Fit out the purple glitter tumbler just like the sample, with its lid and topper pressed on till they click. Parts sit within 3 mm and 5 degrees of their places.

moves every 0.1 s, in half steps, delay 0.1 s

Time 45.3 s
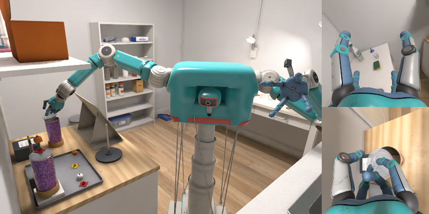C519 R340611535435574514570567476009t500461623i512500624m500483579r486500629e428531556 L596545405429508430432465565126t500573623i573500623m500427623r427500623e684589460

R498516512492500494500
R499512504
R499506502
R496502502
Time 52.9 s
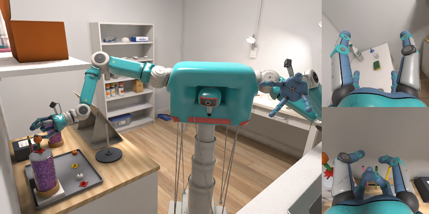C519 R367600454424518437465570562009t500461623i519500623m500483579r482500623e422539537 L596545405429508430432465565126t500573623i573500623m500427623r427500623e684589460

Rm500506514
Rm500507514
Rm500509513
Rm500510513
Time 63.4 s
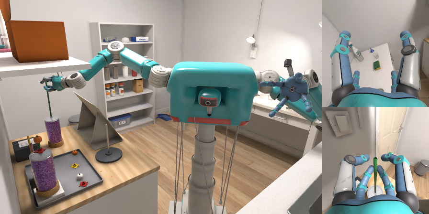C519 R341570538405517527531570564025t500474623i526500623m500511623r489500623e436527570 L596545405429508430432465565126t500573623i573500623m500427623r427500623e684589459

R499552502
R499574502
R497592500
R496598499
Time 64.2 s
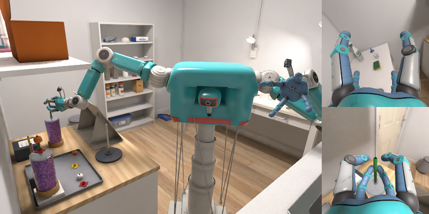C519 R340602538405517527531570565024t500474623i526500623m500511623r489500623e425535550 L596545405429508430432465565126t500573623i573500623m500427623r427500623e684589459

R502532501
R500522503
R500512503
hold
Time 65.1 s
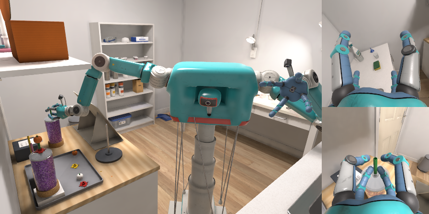C519 R340612538405518527531570564027t500476623i525500623m500516622r484500622e422539542 L596545405429508430432465565126t500573623i573500623m500427623r427500623e684589459

Rm500506501r494500501
Rm500502502r498500502
hold
hold
Rm500499500
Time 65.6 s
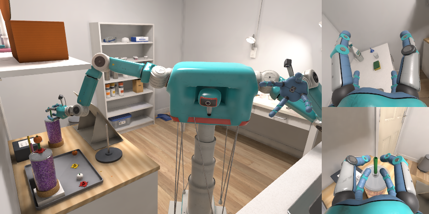C519 R340612538405518527531570564034t500476623i524500623m500524623r476500623e422539542 L596545405429508430432465565126t500573623i573500623m500427623r427500623e684589459

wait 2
R510492498
R522488492500500497500
R529492477497498495500
R534502458493496492500
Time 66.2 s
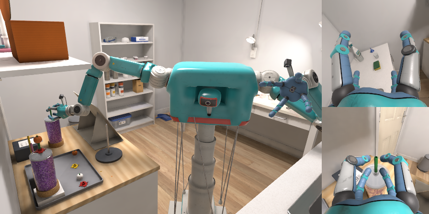C519 R342611537405518527532570564033t500476623i524500623m500523623r477500623e423538544 L596545405429508430432465565126t500573623i573500623m500427623r427500623e684589459

R545512438490494490500
R556520424487494487500
R560524422487492487500
R563530422486492486500
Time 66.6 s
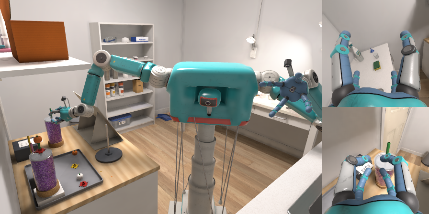C519 R350613527406526522534571561033t500476623i524500623m500523623r477500623e423537544 L596545405429508430432465565126t500573623i573500623m500427623r427500623e684589459

R566534425487492484500
R566536427485492483500
R565538429485490483500
R565540432485490483500
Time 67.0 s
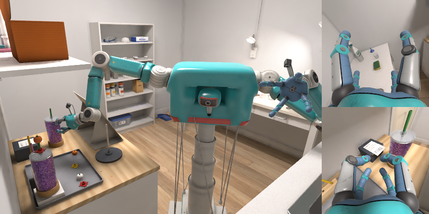C519 R364620509408538513539573556033t500476623i524500623m500523623r477500623e422539539 L596545405429508430432465565126t500573623i573500623m500427623r427500623e684589459

R567542433484490485500
R567542433484492485500
R566542435484492482500
R566542437484490482500e498526465
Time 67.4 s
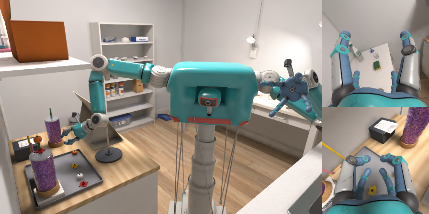C519 R381631492414551500544575550033t500476623i524500623m500523623r477500623e421543530 L596545405429508430432465565126t500573623i573500623m500427623r427500623e684589459

R570542438484490482500
R569542440484490482500
R570542438484490482500
R570540438482488481500
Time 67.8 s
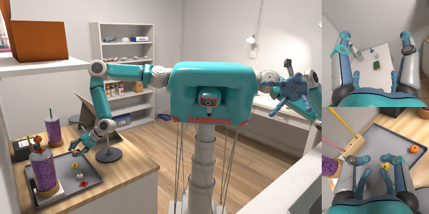C519 R396641477422562487551574544033t500476623i524500623m500523623r477500623e421548522 L596545405429508430432465565126t500573623i573500623m500427623r427500623e684589460

R570538438482488481500
R572534440482490481500
R565530445484490482500
R555524451487492484500
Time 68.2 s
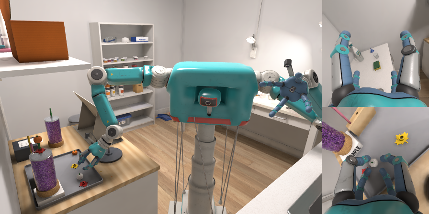C519 R410649465432569474557572540033t500476623i524500623m500523623r477500623e422555513 L596545405429508430432465565126t500573623i573500623m500427623r427500623e684589460

R536516468492496491500
R521510481495498496500
R509504492
R503500500498498499500
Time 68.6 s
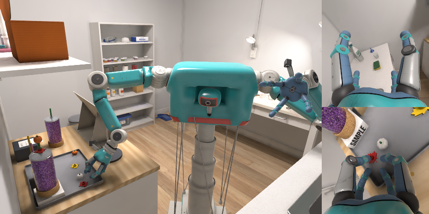C519 R421655455440572465562569537033t500476623i524500623m500523623r477500623e423560508 L596545405429508430432465565126t500573623i573500623m500427623r427500623e684589460

Rm500502500
Rm500503500
Rm500504501
Rm500505501
Rt500482500i493500500m500491501r507500500
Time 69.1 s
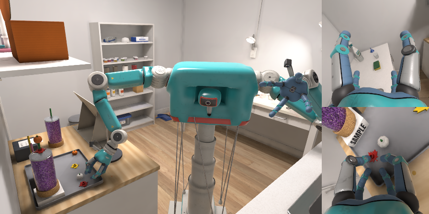C519 R421655455441572464562569537032t500476623i524500623m500522623r477500623e423560508 L596545405429508430432465565126t500573623i573500623m500427623r427500623e684589460

hold
R500498500
hold
R500496500
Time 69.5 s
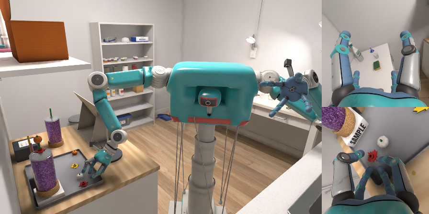C519 R421655455441572465562569537042t500459623i517500623m500514624r483500624e423560508 L596545405429508430432465565126t500573623i573500623m500427623r427500623e684589460

hold
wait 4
R494500495
R486504486
R474510474
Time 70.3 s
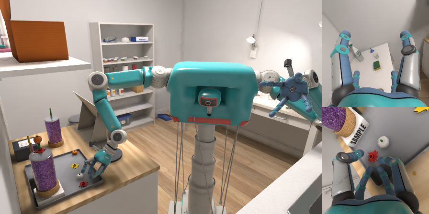C519 R421655454441572465562569537041t500458623i517500623m500513624r484500623e423560508 L596545405429508430432465565126t500573623i573500623m500427623r427500623e684589460

R467514468e509506476
R476518476e508512481
R490516490e506512487
R497510500e503510493
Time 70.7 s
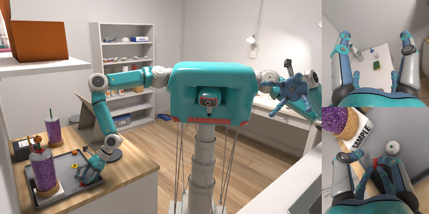C519 R415658448441572465562569537041t500458623i517500623m500513624r484500623e425562505 L596545405429508430432465565126t500573623i573500623m500427623r427500623e684589460

Re501508498
hold
hold
hold
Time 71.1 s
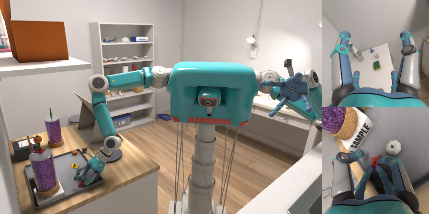C519 R415660448441572464562569537038t500458623i517500623m500509622r484500623e425563504 L596545405429508430432465565126t500573623i573500623m500427623r427500623e684589459

hold
R499502502
R499504502
R500504503
R500498500m500505502
hold
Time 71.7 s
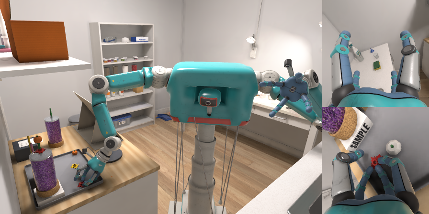C519 R415660448441572464562569537036t500458623i517500623m500507621r484500623e425563504 L596545405429508430432465565126t500573623i573500623m500427623r427500623e684589459

R499498502
hold
hold
hold
R500498503
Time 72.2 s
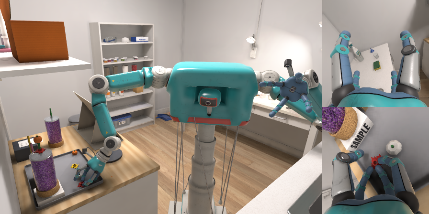C519 R415660448441572464562569537036t500458623i517500623m500508621r484500623e425563504 L596545405429508430432465565126t500573623i573500623m500427623r427500623e684589459

hold
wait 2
R497496500
R494496501
R493498499m500502502
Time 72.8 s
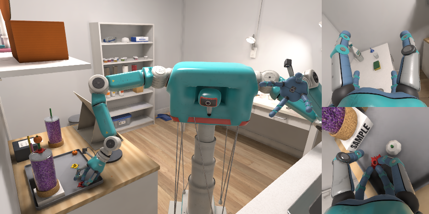C519 R415660448441572465562569537037t500458623i517500623m500509622r484500623e425563504 L596545405429508430432465565126t500573623i573500623m500427623r427500623e684589459

R493498499m500499501
Rm500498501
Rm500497500
Rm500496500
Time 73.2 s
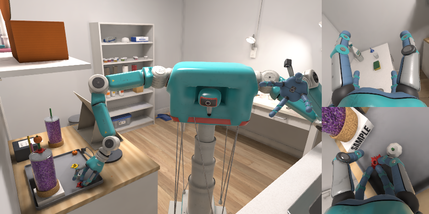C519 R413660448441572465562569537037t500458623i517500623m500509623r484500623e425562504 L596545405429508430432465565126t500573623i573500623m500427623r427500623e684589459

hold
Ri497500500r503500500
Ri495500500r505500500
hold
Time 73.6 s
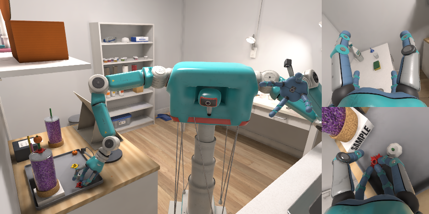C519 R413660448441572465562569537034t500458623i517500623m500505623r484500623e425562504 L596545405429508430432465565126t500573623i573500623m500427623r427500623e684589459

Ri495500500r505500500
Ri495500500r505500500
Ri495500500r506500499
Ri494500498r506500498
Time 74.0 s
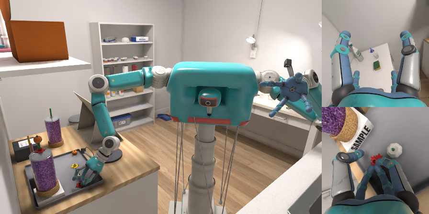C519 R413660448441572465562569537033t500459623i512500624m500505623r489500624e425562504 L596545405429508430432465565126t500573623i573500623m500427623r427500623e684589459

Ri495500498m500499499
hold
hold
Ri505500500r495500500
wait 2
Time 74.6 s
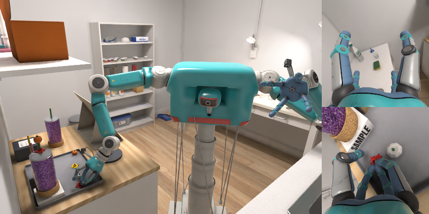C519 R413660448441572465562569537033t500459623i510500624m500505622r490500624e425562504 L596545405429508430432465565126t500573623i573500623m500427623r427500623e684589459

Ri505500500r495500500
hold
Rr497500499
hold
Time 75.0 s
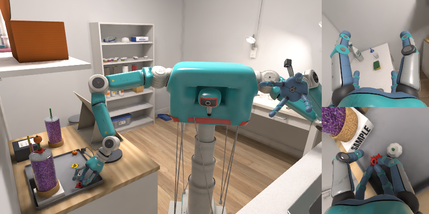C519 R413660448441572465562569537032t500459623i515500624m500504622r485500624e425562504 L596545405429508430432465565126t500573623i573500623m500427623r427500623e684589459

hold
hold
R508492506500502500500
R516484513500504500500
R526474519500506500500
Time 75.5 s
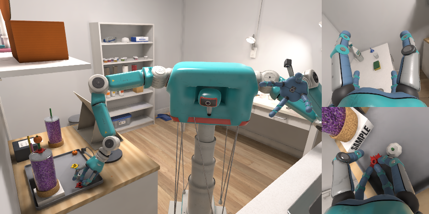C519 R414659448440572465562569537032t500458623i517500624m500504622r483500623e425562504 L596545405429508430432465565126t500573623i573500623m500427623r427500623e684589459

R532472524500508500500
R526476521
R517484514
R508492506
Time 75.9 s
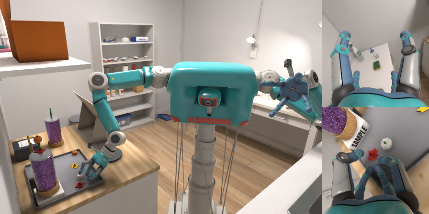C519 R420655452439572468564569534032t500458623i517500624m500504622r483500623e424560506 L596545405429508430432465565126t500573623i573500623m500427623r427500623e684589459

hold
hold
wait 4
R491500495
R480504486
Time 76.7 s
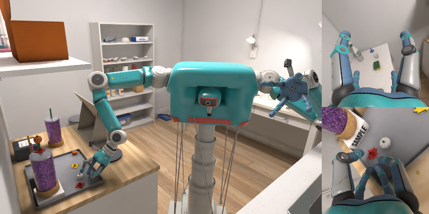C519 R420654453439572468564569534032t500458623i517500624m500504622r483500623e424559506 L596545405429508430432465565126t500573623i573500623m500427623r427500623e684589459

R463512475
R455518469500502500500
R468520476
R483518489
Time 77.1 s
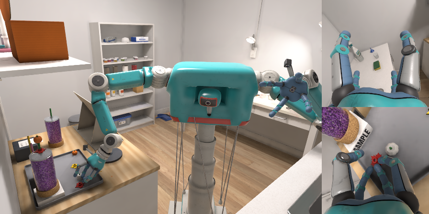C519 R413657448439572468564569534032t500458623i517500624m500504622r483500623e425561505 L596545405429508430432465565126t500573623i573500623m500427623r427500623e684589459

R494510498
hold
hold
hold
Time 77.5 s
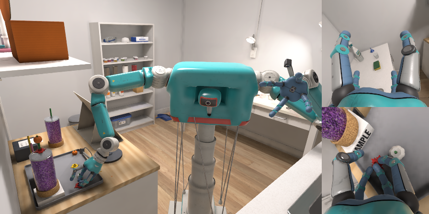C519 R411659446439572468564569533029t500458623i517500624m500501620r483500623e425563503 L596545405429508430432465565126t500573623i573500623m500427623r427500623e684589459

R499500502
R499502502
R500504500
R500504500
R500504500
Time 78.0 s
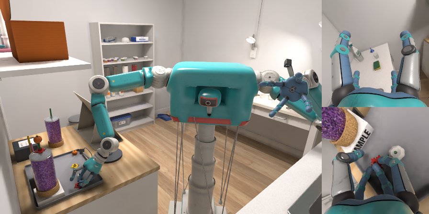C519 R411660446439572468564569533028t500458623i517500624m500499619r483500623e426563503 L596545405429508430432465565126t500573623i573500623m500427623r427500623e684589459

R502504501
R500496500
R500496500
Rm500503503
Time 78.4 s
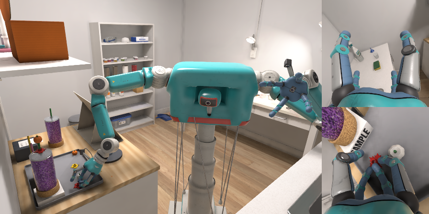C519 R411660446439572468564569533027t500459623i517500624m500499619r483500623e426564503 L596545405429508430432465565126t500573623i573500623m500427623r427500623e684589459

Rm500499501
hold
hold
hold
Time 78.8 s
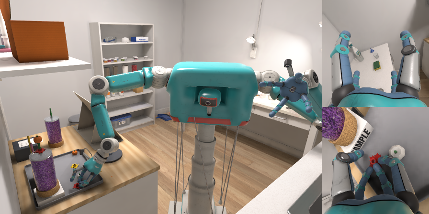C519 R411660446439572468564569533029t500459623i517500624m500501621r483500623e426564503 L596545405429508430432465565126t500573623i573500623m500427623r427500623e684589459

R500494503
hold
R500496500
hold
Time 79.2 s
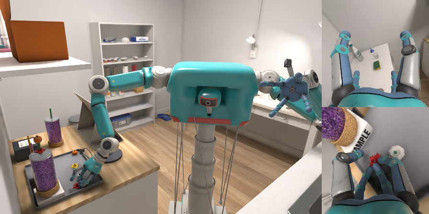C519 R411660446439572468564569533028t500459623i517500624m500500621r483500623e425563503 L596545405429508430432465565126t500573623i573500623m500427623r427500623e684589459

hold
Ri495500500r505500500
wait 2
Ri495500500r505500500
Ri494500499r505500500
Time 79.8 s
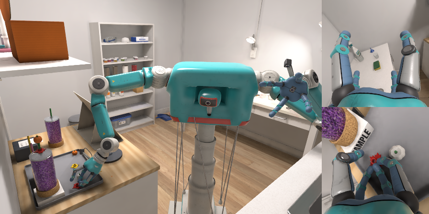C519 R411660446439572468564569533028t500459623i513500624m500500621r487500623e426563503 L596545405429508430432465565126t500573623i573500623m500427623r427500623e684589459

Ri493500499
Ri494500498r506500499
Rr506500498
hold
hold
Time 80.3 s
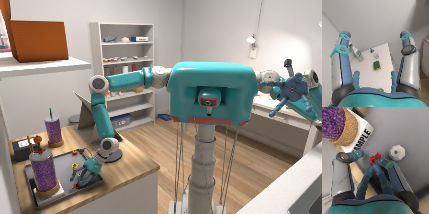C519 R411660446439572468564569533028t500459623i510500625m500500621r490500624e426564503 L596545405429508430432465565126t500573623i573500623m500427623r427500623e684589459

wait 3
Ri505500500r495500500
hold
Ri505500500
Ri505500500r495500500
Rr497500500
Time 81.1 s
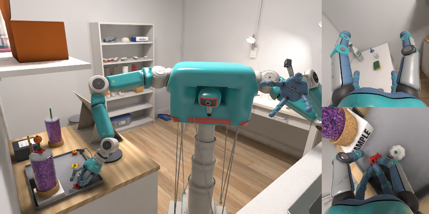C519 R411660446439572468564569533028t500459623i514500624m500500621r486500624e426564503 L596545405429508430432465565126t500573623i573500623m500427623r427500623e684589459

Ri502500499r498500499
Ri500500499
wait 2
R505492507
R510484510
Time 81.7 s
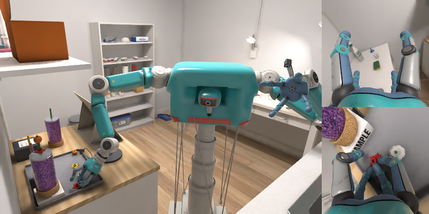C519 R411660446439572468564569533028t500458623i517500623m500500621r483500623e426564503 L596545405429508430432465565126t500573623i573500623m500427623r427500623e684589459

R516476515
R521472519
R517476517
R512484510
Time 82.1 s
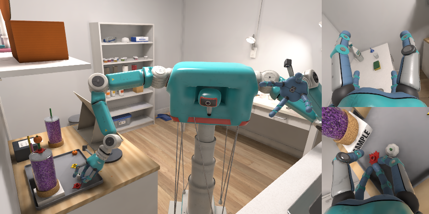C519 R414656449439572468564569533028t500458623i517500623m500500621r483500623e424561505 L596545405429508430432465565126t500573623i573500623m500427623r427500623e684589459

R506492505
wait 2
Rm500501499
Rm500495496
Rm500491494
